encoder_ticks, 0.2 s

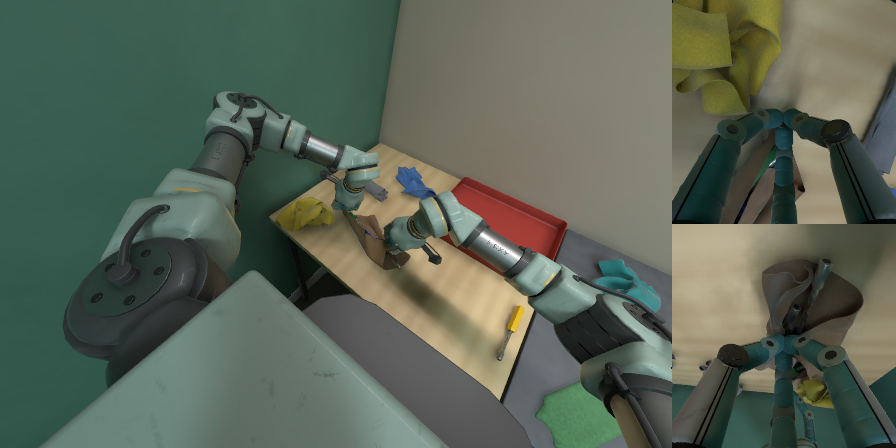R joints 68 1 -84 87 -144 85 99, 482 168 47, 16 37 -91, -79 60 10, 0, tips 0 -7 148, 4 3 147, -7 4 147. L joints 91 50 -114 104 -145 96 75, 508 375 46, 16 37 -92, 70 61 37, 2, tips 0 8 148, 7 -5 147, -9 -5 146. Torso joints 362. Base. Camera 86 52 591, 49 41 -77, 64 -77 0
2827,2062,1097,3042,406,3017,3169,0,0,-7,148,4,3,147,-7,4,147,3080,2618,748,3235,393,3144,2905,2,0,8,148,7,-5,147,-9,-5,146,362,0,0,2048

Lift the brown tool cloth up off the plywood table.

2840,2045,1104,3017,417,3020,3159,0,0,6,141,-9,-5,138,8,-4,138,3092,2629,750,3224,403,3142,2880,0,0,-6,140,-8,5,138,5,3,138,362,0,0,2048
